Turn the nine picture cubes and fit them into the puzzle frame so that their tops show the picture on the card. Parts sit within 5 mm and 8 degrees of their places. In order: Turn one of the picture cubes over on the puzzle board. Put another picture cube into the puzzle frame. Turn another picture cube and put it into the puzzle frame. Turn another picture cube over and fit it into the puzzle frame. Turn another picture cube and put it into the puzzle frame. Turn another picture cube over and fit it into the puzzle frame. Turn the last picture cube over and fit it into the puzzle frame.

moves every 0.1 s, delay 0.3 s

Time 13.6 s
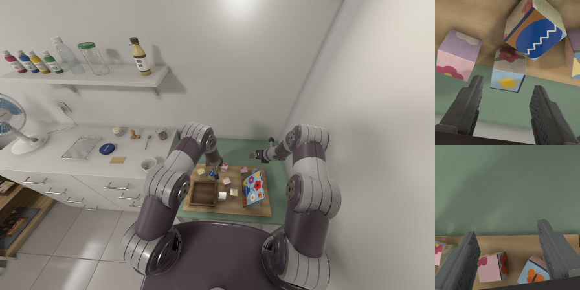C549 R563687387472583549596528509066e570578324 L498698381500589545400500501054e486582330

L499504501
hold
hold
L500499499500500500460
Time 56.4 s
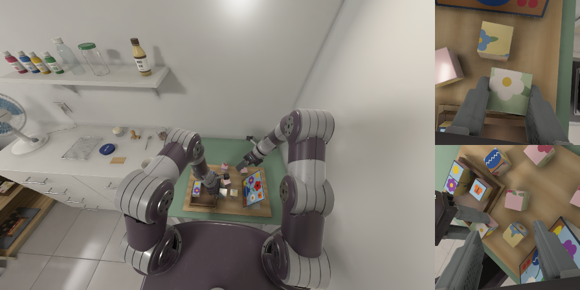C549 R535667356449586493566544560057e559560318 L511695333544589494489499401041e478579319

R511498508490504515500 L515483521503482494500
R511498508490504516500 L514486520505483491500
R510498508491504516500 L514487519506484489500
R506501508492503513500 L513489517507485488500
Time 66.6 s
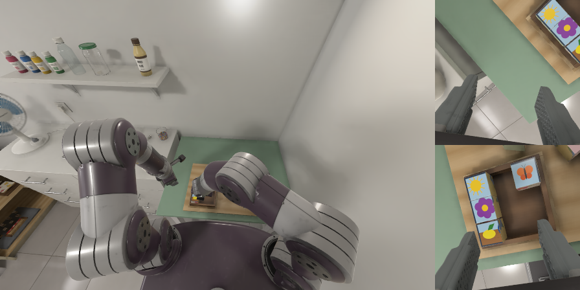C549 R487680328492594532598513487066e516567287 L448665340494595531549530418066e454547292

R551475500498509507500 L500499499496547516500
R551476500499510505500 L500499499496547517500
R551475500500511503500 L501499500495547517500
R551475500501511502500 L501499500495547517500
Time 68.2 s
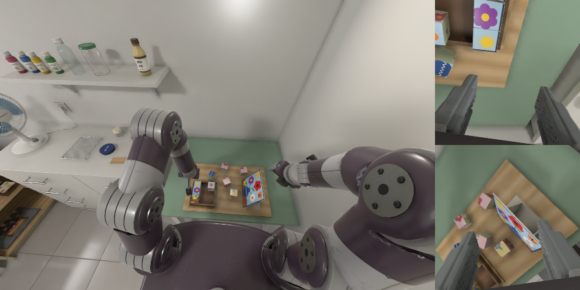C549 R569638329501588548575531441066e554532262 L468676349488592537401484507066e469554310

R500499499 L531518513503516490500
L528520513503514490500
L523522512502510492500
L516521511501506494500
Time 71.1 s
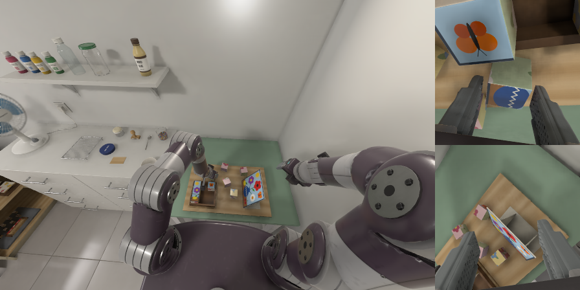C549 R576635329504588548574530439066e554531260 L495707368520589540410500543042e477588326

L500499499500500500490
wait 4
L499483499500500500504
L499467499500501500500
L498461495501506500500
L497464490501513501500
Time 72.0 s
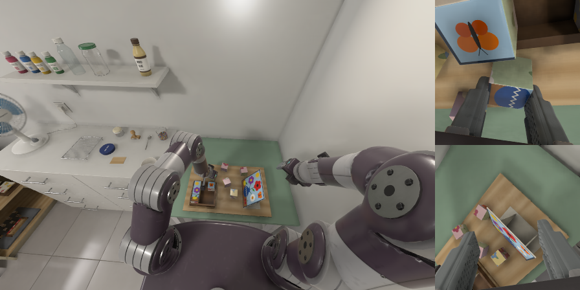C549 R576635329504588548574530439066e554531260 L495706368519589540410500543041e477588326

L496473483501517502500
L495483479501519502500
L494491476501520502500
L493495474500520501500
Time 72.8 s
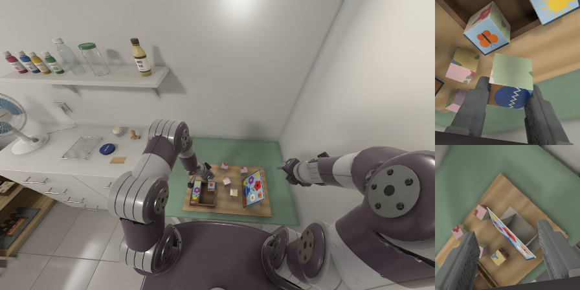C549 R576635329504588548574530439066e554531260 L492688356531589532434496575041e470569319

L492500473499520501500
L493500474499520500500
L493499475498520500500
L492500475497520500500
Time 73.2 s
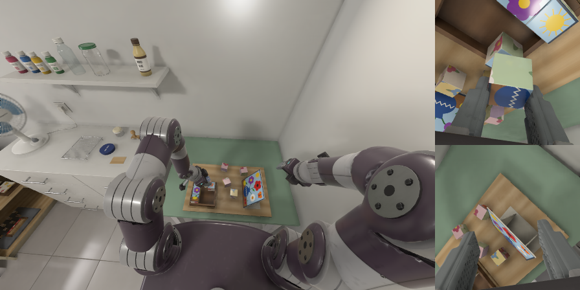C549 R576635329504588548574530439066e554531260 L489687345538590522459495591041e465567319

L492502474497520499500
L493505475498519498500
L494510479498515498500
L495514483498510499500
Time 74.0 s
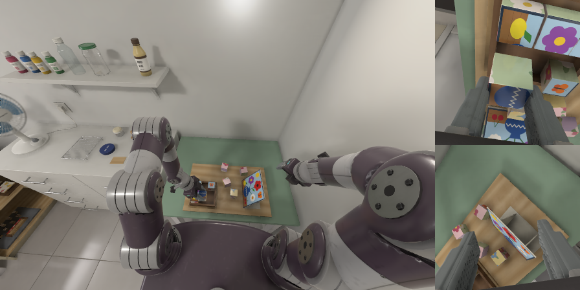C549 R576635329504588548574530439066e554531260 L484692327545589497507500600041e457570324

L499505498
L499510499
L499510501
L500507502
L499506501
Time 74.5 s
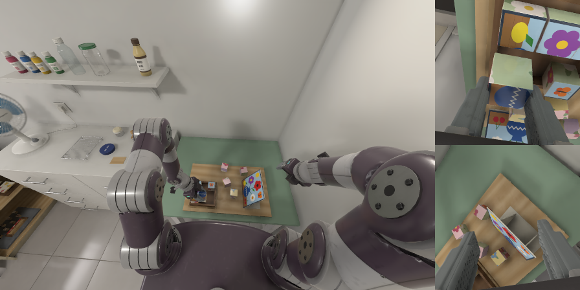C549 R576635329504588548574530439066e554531260 L483693327545589497507500600041e456572325

L498507500
L498509499
L498511499
L499512498
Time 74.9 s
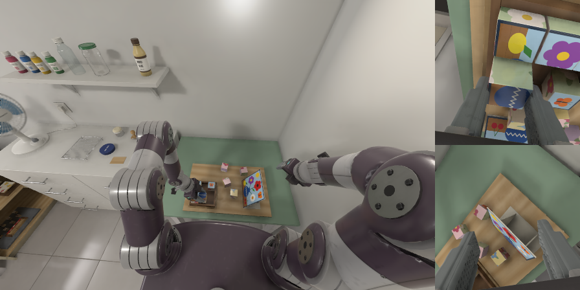C549 R576635329504588548574530439066e554531260 L483697327545589496507501600041e456576327

L499511498
L499508498
L499505498
L499503498
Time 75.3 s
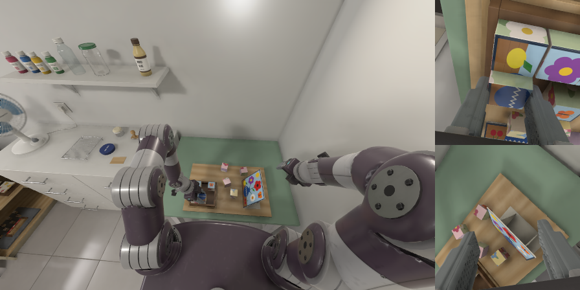C549 R576635329504588548574530439066e554531260 L483702327546589497507500600041e455581328

hold
hold
hold
L500499498500501500510
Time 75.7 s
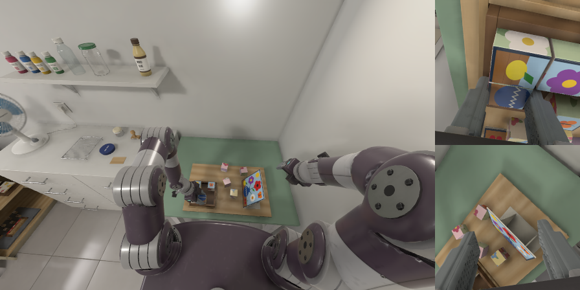C549 R576635329504588548574530439066e554531260 L483705327546589497507500600041e455584329

L500499498500501500508
hold
hold
L500492499
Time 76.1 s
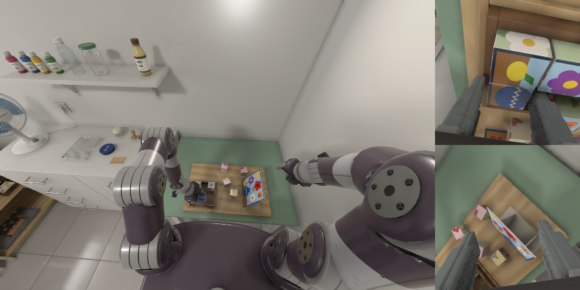C549 R576635329504588548574530439066e554531260 L483705327546589497507500600049e455584329

L500480499
L504471502500497501503
L513468505500493501500
L519474509501488502509
L521486511502484502500
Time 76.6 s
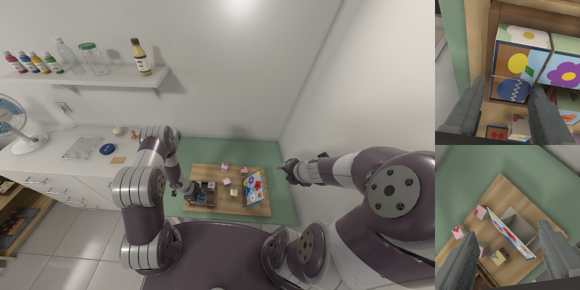C549 R576635329504588548574530439066e554531260 L483701327545589497507500600049e455580327

L520494512502482501505
L519497514502482501500
L517498516502481500500
L515499517502481500500
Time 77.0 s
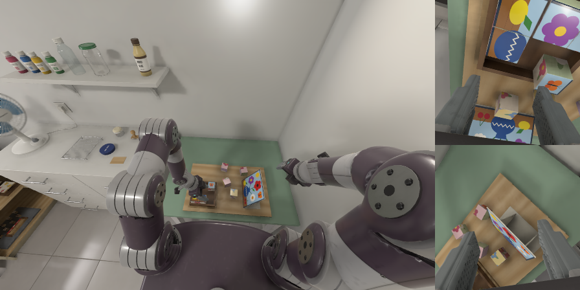C549 R576635329504588548574530439066e554531260 L489692330542590505491498600061e463570322

L513499518502482500500
L512499519502482499500e513503490
L511499520503481498500
L510499520503482498500
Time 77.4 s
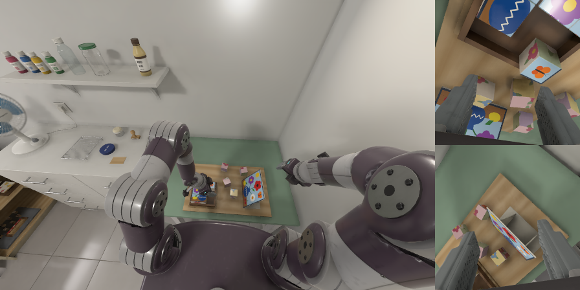C549 R576635329504588548574530439066e554531260 L497691337538591519464496593066e471570318

L509499521502482498500
L509499521502482498500
L509499522502482498500
L509499522502482497500
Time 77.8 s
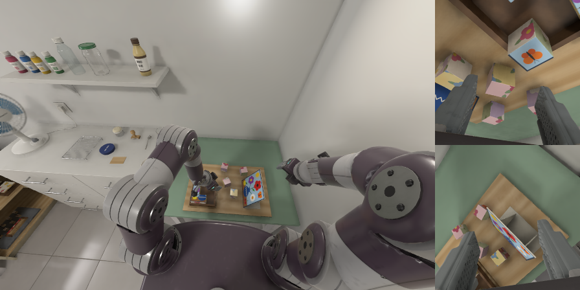C549 R576635329504588548574530439066e554531260 L501691346533589531441494580066e477571315

L509500521502482497500
L509500521503482497500
L509501522503482496500
L509503523503482496500
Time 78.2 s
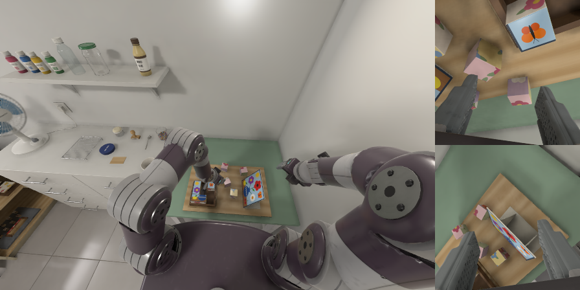C549 R576635329504588548574530439066e554531260 L505691355526587541421495562066e481574314

L508507523503484496500
L508513522502488497500
L506512517501493498500
L502506508501497499500
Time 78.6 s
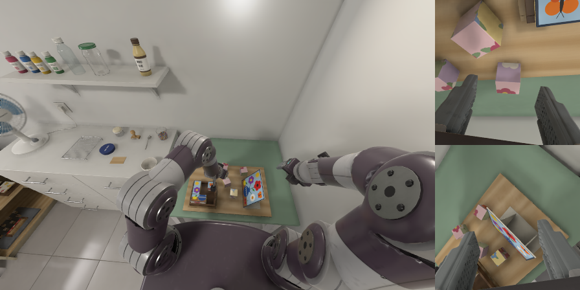C549 R576635329504588548574530439066e554531260 L510692365519585550408498538066e486578315

hold
hold
hold
hold
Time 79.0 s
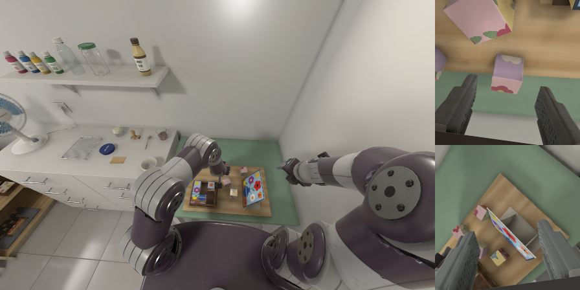C549 R575635329504588548574530439066e554531259 L512697372515583553404500527066e490584318

L502507507
L504515515
L504520518
L504521517
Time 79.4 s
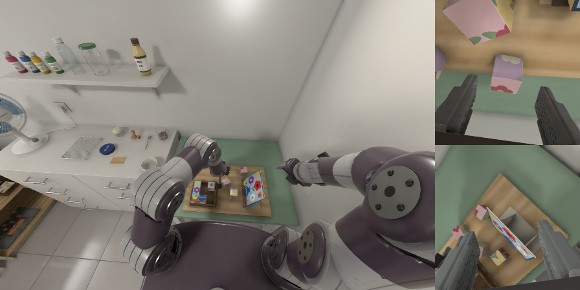C549 R576635329504588548574530439066e554531260 L512697372515583554404500527066e490584318

L503518513
L502513509
L501506504
hold
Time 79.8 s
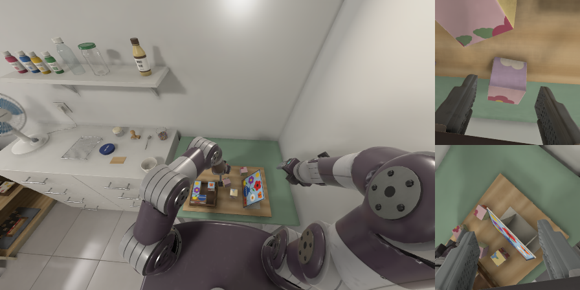C549 R575635329504588548574530439066e554531260 L514705379515583553404500527066e491593323

hold
L500499499500500499460
L500500500500500499460
L499500500500500500460
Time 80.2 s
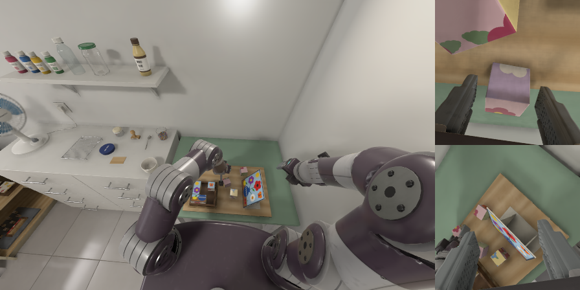C549 R575635329504588548574530439066e554531259 L515708381515583554404500527066e491597324

L499500499500500500490
L499500499500500500490
L499500499500500500490
hold
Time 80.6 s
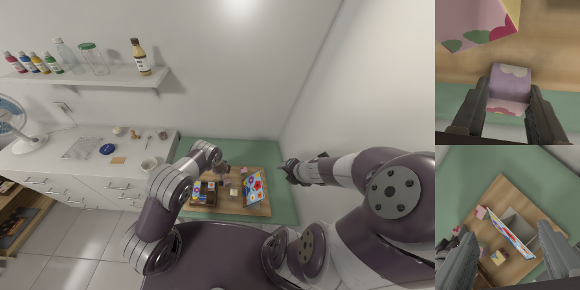C549 R575635329504588548574530439066e554531260 L515708381515583554404501527041e491597325

hold
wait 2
R490507493499496502497 L499484499500500500504
R481514487497492505500 L499468499
R479515485496488507500 L499454499503504501500
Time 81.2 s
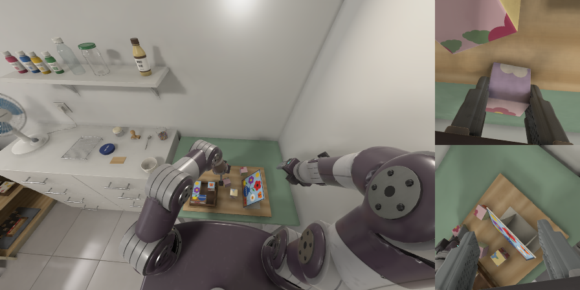C549 R575635329504588548574530439066e554531260 L515708381515583554404501527041e491597325

R482513487496486509500 L499451498506508502500
R484512489497485510500 L499455494509512503500
R485511490497484510500 L499464488510514503500
R485511490498484509497 L499473479511515502500
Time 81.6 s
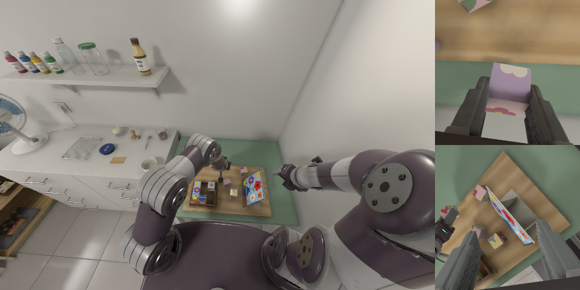C549 R569640325491590543579533448063e555532261 L515695381517582555405499531041e490588322

R485511489499484509500 L499481471511516502500
R485511488499484509500 L499489466511516501500
R484511489500484509500 L500495464511516499500
R483513490501484509500 L500499463510517498500
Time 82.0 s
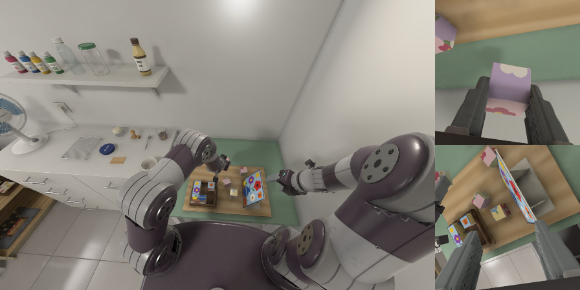C549 R563645320469588535583543465060e560534268 L514681375526574562413490548041e486576315

R482514492501484509500 L499499464510517497500
R481515494502484508497 L499499465510517495500
R480516496503484507500 L499499466510516494500
R479517499504483506500 L499499466510516493500
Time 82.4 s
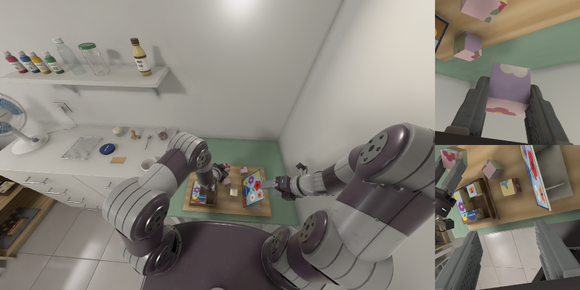C549 R556650316450583526582555485060e567538277 L514679360541564565426481565041e483574310

R479517503504483505500 L499499467510516492500
R479517507505483504500 L499499468510515490500
R478516510506483504500 L499499470510514489500
R478516512506483503500 L500499471510514489500
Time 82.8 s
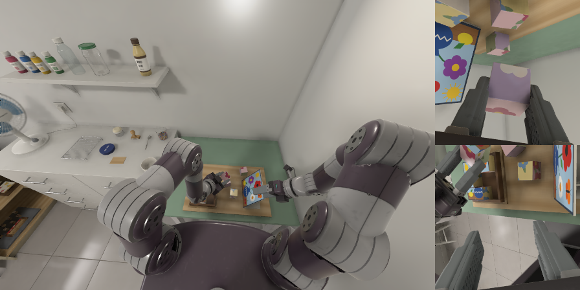C549 R548658316437576515577563507057e573546289 L514679346560551562441476577041e479579310

R479516512506483502500 L500499470510514488500
R478517512507483502500 L501501469510512488500
R477519512507484501500 L503504470510511488500
R477519509505489501500 L505512479508508491500
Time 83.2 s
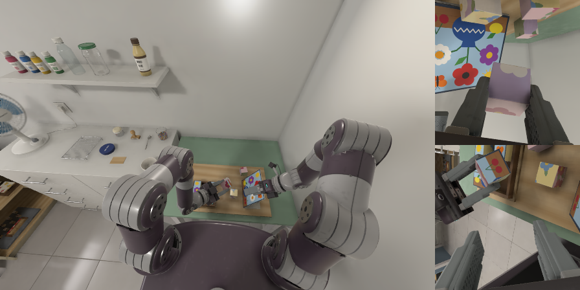C549 R539665320430572503569566531057e573555301 L514679334578533554453472584041e471590313

R480517506503494500500 L504519489505505494500
R488511503502497500500 L502515496e502525513
L500505498e502510513
R500499500
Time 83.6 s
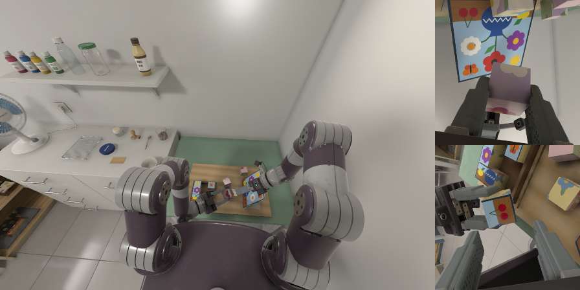C549 R530673324429570494559564549057e568564311 L516683324588515546461468586041e466605314

R500498499
hold
hold
R492507499
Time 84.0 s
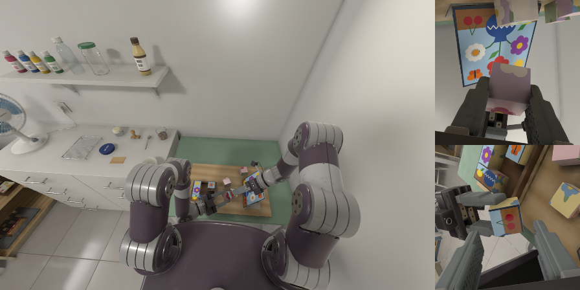C549 R527675324429570494558563551057e565566313 L516685324588514545461468586041e466611317

R485515498501500501500
R480518497
R480518498
R483515498
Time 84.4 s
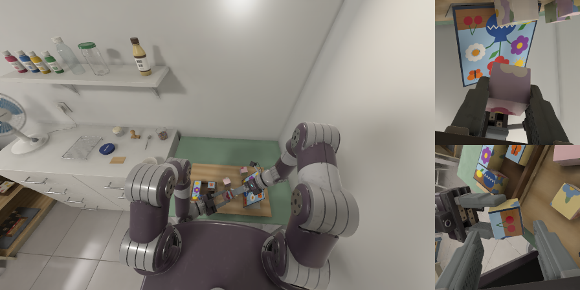C549 R525677325429570494558564551057e565567314 L516685324588514545461468586041e466611317

R488511498
R494505498
R498501499
hold
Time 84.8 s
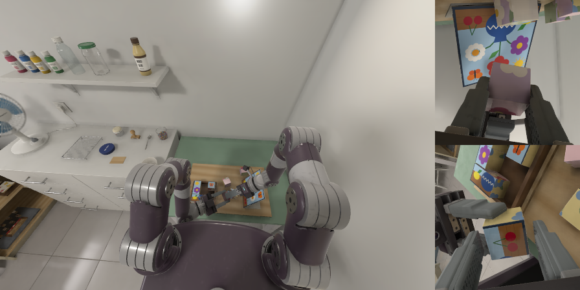C549 R518684324429570494558564551057e559574318 L516685324588514545461468586041e467611317

R500499499500500500460
R500499499500500500460
R499500499500500500460
hold
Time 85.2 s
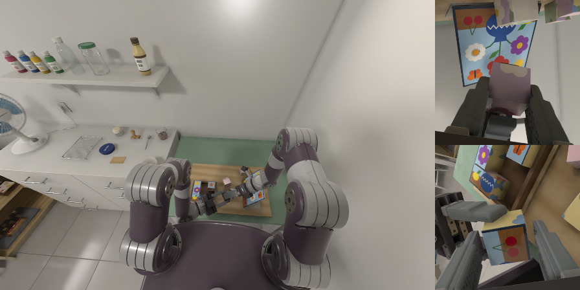C549 R517685324428570494558564551055e558576319 L516685324588513545461468586041e466611317

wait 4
R500499499500500500504 L500499499501500500513
hold
hold
hold
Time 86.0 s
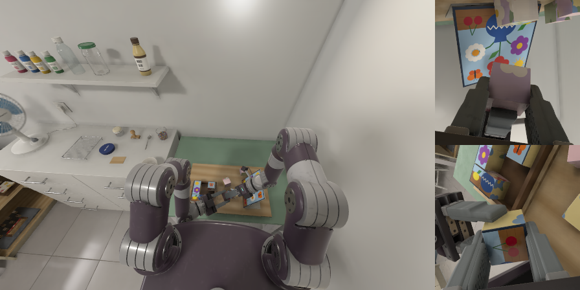C549 R517685324428570494558564551041e558576319 L516685324588514545461468586041e466611317

L492499496
L479497489
R496497496501501498500 L467494483498501501512
R490493490501502494500e485486486 L458491480494503503500
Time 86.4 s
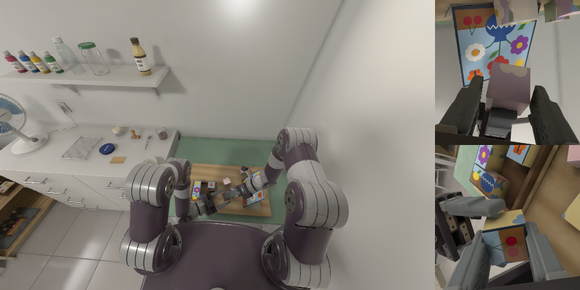C549 R517685324428570494558564551041e558576319 L516685324588513545461467586054e466612317

R487493486502503489500e476481477 L455489481491505506500
R487497485502504485500 L455488485489506509500
R489500486503505483500 L459490493489505513500
R490501488503506483500 L465492502491503516500
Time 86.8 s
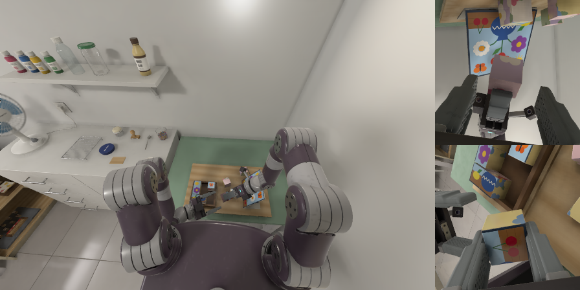C549 R515684321432574496562560550041e555573316 L501683317589519542464471589066e445609314

R490502489502506483500 L471492509493501518500
R488502489502507482500 L476493512494499519500
R490501491498515487500 L479495513496498519500
R495499494490531497500 L481495512498498519500
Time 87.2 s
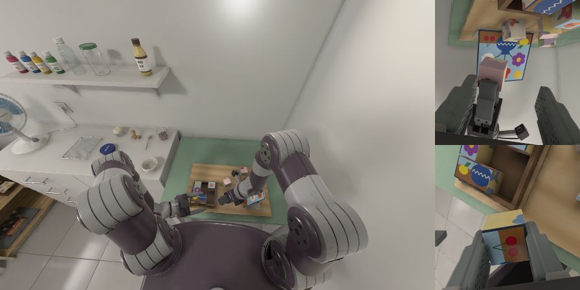C549 R510685317452588504579540547041e543566305 L485679316585541534473478594066e427591307

R499499498485543503500 L483495512499497519500
R501500500484546505500 L485496512499496519500
R501500500484546505500 L486496511500496519500
R501499499484547505500 L485495510500496519500
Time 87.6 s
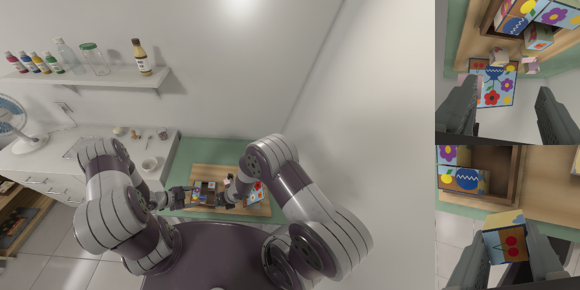C549 R507685314468594509594531515041e532563297 L476677321569564534476476594066e433573303

R500499499484547505500 L483494511500497517500
R501500499484547505500e497500504 L481494513501497513500e509485495
R501500500484547506500 L484496511501498509500
R500499500484547506500 L492498506
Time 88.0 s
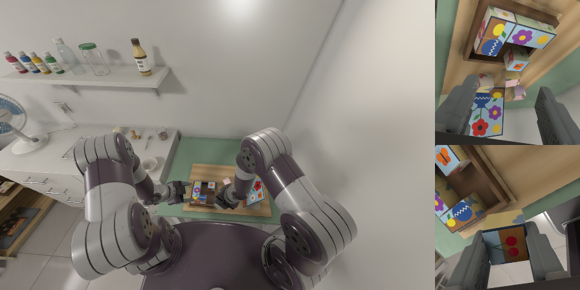C549 R507685314468594509578532446041e529562301 L469676326547580537478470593066e443562297

R496501500488538501500
R489502501495523492500
R482502505499512486500 L500499498500500500500
R480501511498509484500
